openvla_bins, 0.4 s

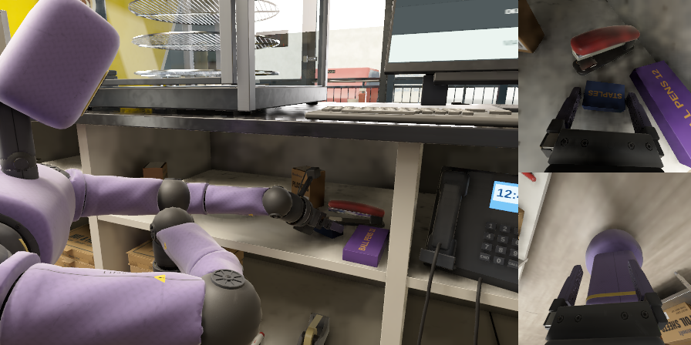R -134 259 590, 1 97 24, 33 22 -92, 68. L 163 123 847, 70 34 62, 60 19 -78, 68. Camera 959, -1 -97 -24

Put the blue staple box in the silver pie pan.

128 128 128 128 128 128 255 135 134 135 128 128 128 255
